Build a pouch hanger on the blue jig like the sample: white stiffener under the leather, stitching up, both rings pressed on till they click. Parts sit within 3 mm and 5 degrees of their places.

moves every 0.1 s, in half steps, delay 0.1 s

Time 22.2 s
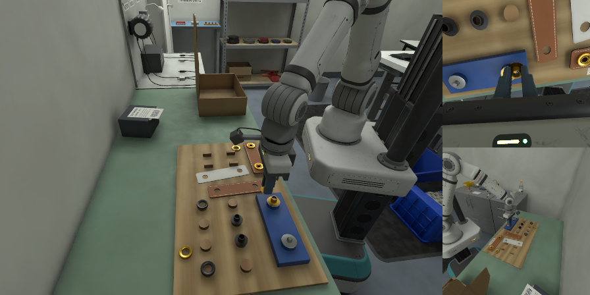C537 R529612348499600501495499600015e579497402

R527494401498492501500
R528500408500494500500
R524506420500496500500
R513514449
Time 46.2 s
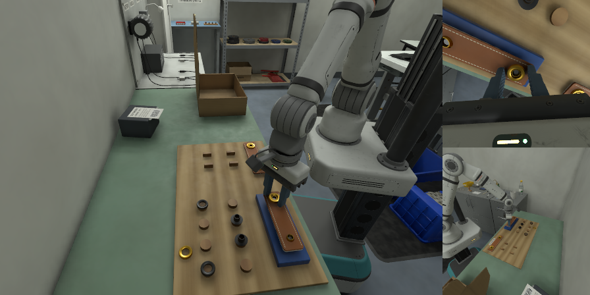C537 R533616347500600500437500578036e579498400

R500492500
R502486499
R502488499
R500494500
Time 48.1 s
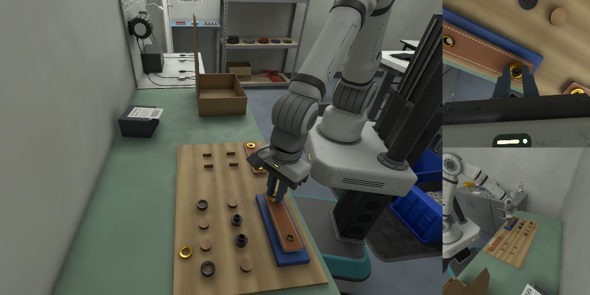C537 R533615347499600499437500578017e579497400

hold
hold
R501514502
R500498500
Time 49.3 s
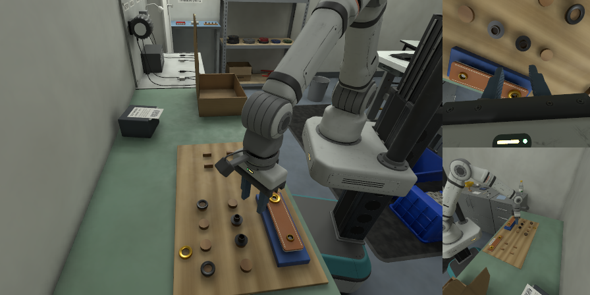C537 R516611336500600501437500578040e571503395

R415512449
R415512449498500501500
R417512449
R418514451
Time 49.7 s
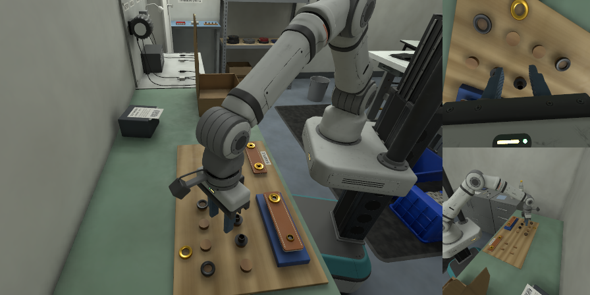C537 R497614325500600500437500578040e559517386

R424516454
R433518461
R457520475
R479520487
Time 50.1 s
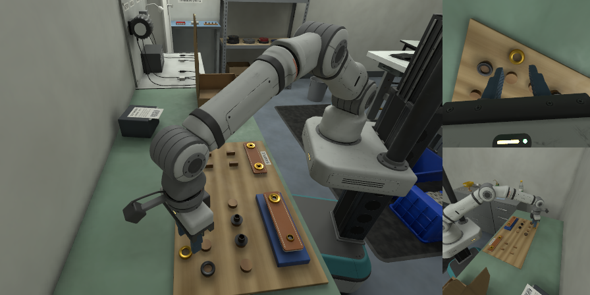C537 R482617316500600500437500578040e548535378

R496512495
hold
hold
R500498500
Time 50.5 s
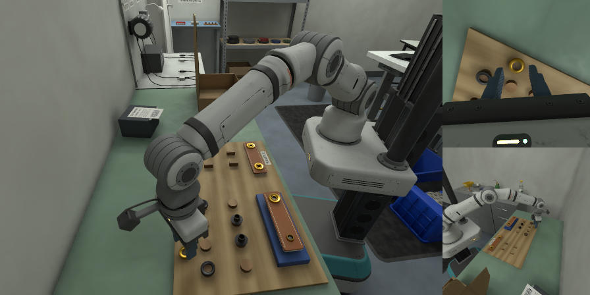C537 R481619315500600500437500578040e546539377

R500500500
R501508502
R501514502
R499518503
R500520500
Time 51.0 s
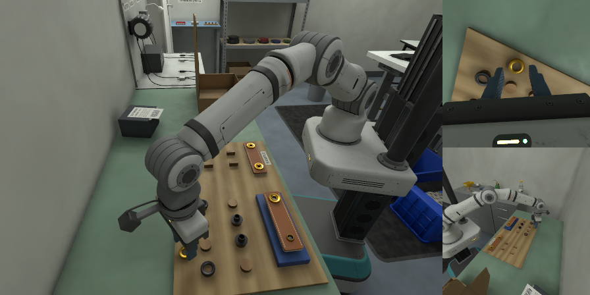C537 R481621315500600500437500578040e546540377

R500518500
R500516500
R501510502
R501504502500500500478
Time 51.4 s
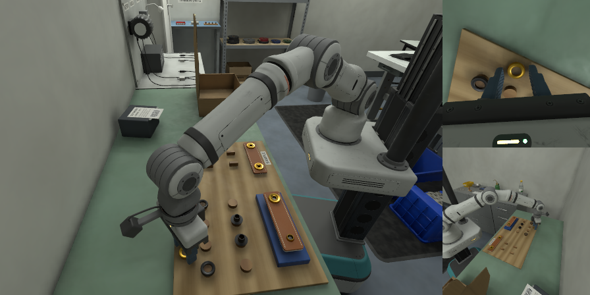C537 R481625316500600500437500578040e546541377

R500498500
R499498498
R499500498
hold
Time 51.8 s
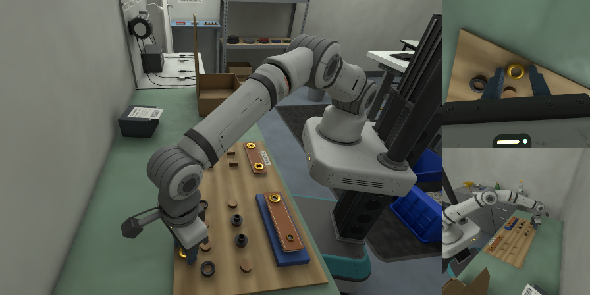C537 R481625316500600500437500578040e546541376

hold
hold
hold
hold
R500484500
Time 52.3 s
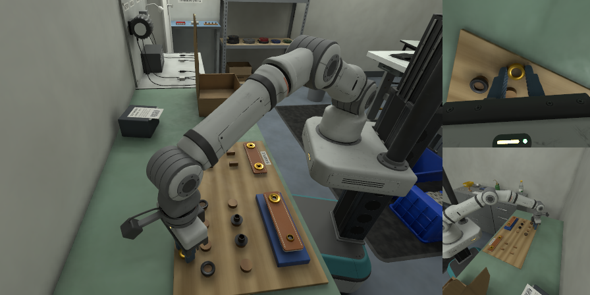C537 R481625316500600500437500578028e545541376

R504468500
R525452502
R552446504
R580456505
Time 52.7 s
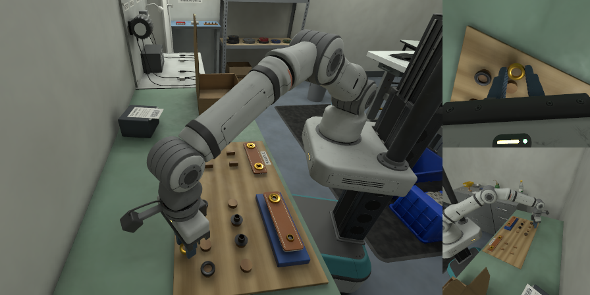C537 R483620316500600500437500578028e548537377

R603476508
R612488508
R612490508
R612492508
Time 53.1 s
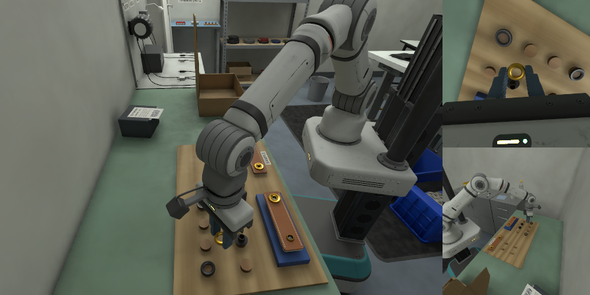C537 R503613317499600500437500578028e560520381

R612492508
R608492508
R596496506
R567504504
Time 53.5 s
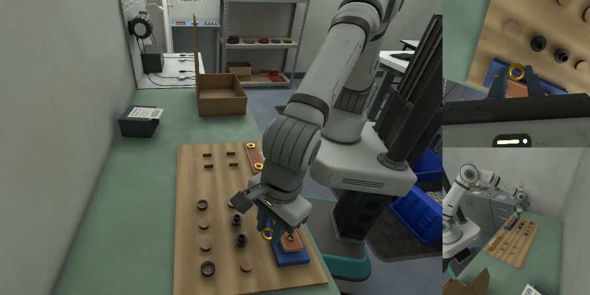C537 R527612319499600500437500578028e574508385

R536510502
R513510501
R504504500
hold
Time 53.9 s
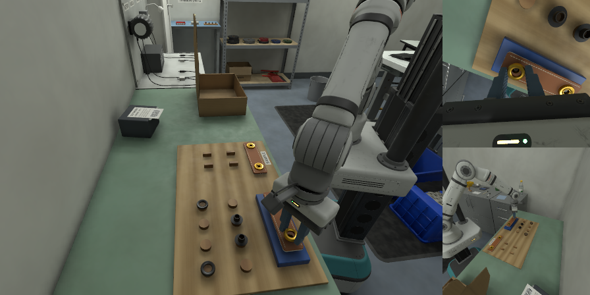C537 R537613319500600500437500578028e579506386

hold
R497504499
R497508499
R500510500
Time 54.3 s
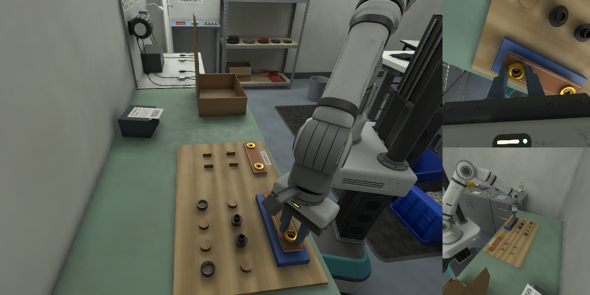C537 R537614319500600500437500578028e578506385

R500510500
R500506500
R500504500500500500510
R500502500500500500508
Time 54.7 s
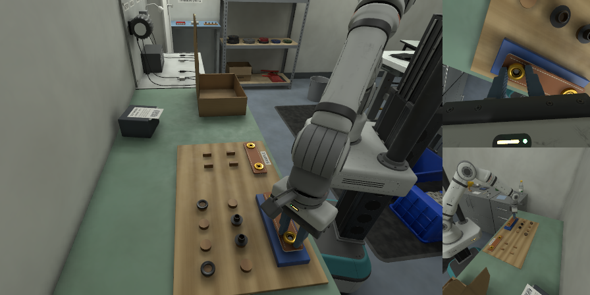C537 R537616319500600500437500578028e578507385

hold
hold
R500498500
R500492500
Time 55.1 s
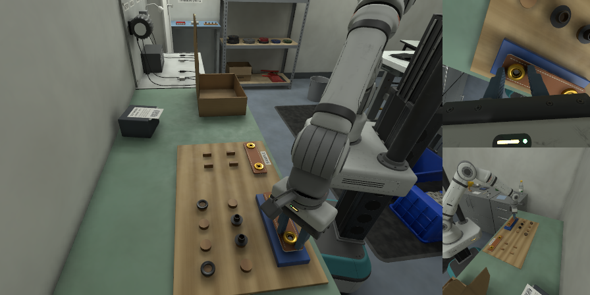C537 R537616319500600500437500578036e578507385

R501486502
R501488502
hold
R500498500
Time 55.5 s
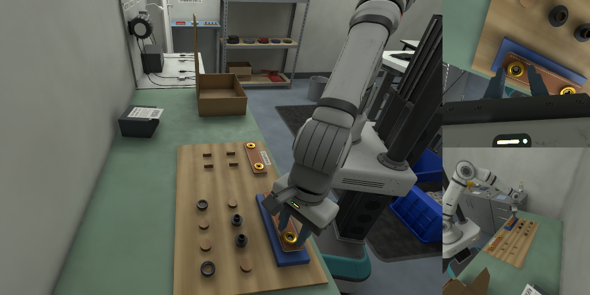C537 R537614320500600500437500578036e578506385

R500498500500500500481
hold
hold
hold
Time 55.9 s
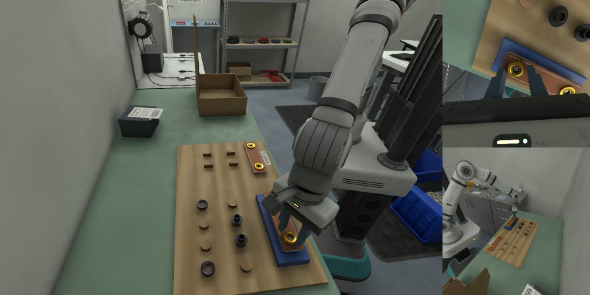C537 R537614319500600500437500578030e578506385

hold
hold
R500502500
R500506500
R500512500
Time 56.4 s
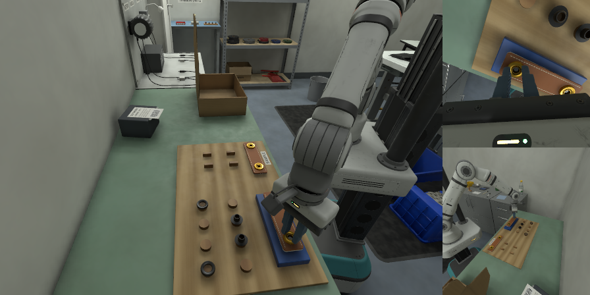C537 R537614319500600500437500578017e578506385

R500516500
R500520500
R500528500
R501532502
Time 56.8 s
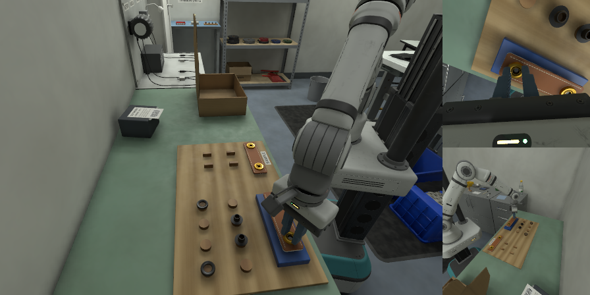C537 R537615319500600499437500578017e578506385

R500532500
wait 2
R500514500
R500498500
R500486500
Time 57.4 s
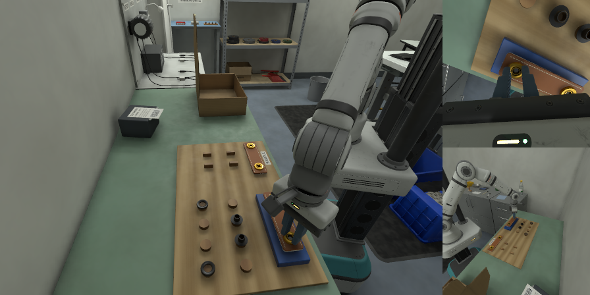C537 R537615320500600500437500578017e578506385

R500474500500500500540
R502456499500500500540
R501436497500500500540
R500420500500500500540
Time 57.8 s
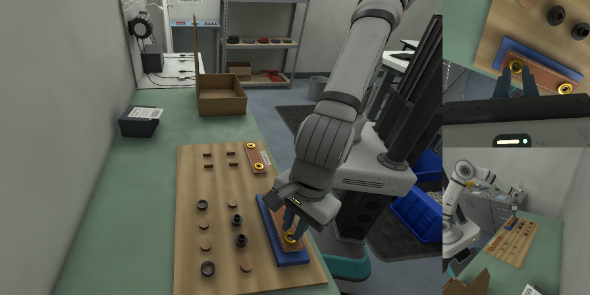C537 R537610320500600500437500578021e579505387

R500414500500500500540
R500418500500500500540
R500428500500500500540
R500450500500500500540
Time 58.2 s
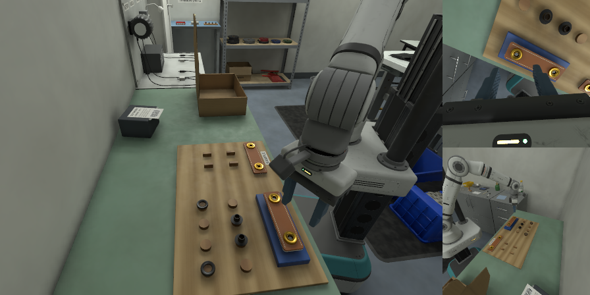C537 R537592320500600500437500578057e583500392

R499470498500500500540
R500488500500500500535
hold
hold
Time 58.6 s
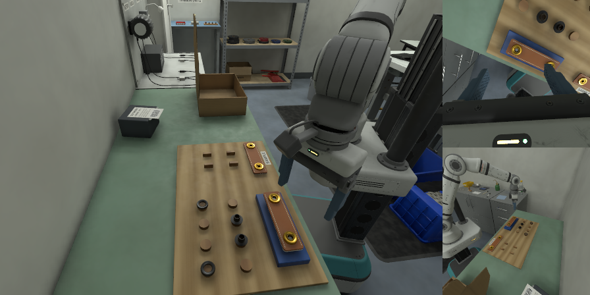C537 R537584319500600500437500578093e584499394

hold
hold
hold
hold
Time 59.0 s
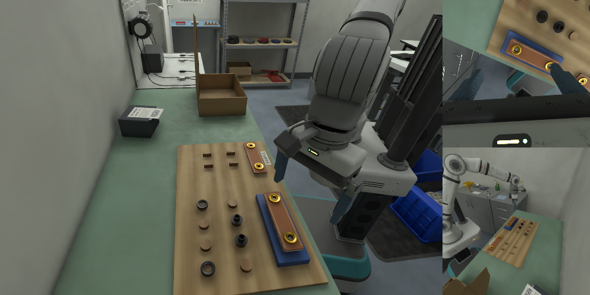C537 R537584320500600500437500578110e584499394

hold
hold
hold
hold
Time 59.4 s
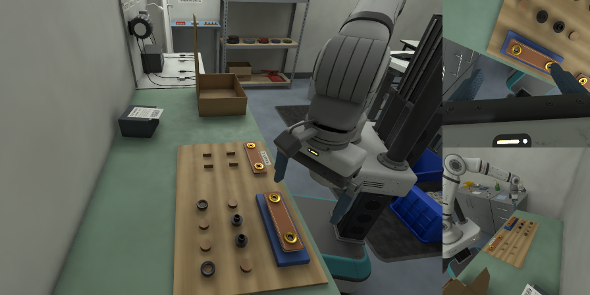C537 R537584320500600500437500578110e584499394

hold
hold
hold
hold
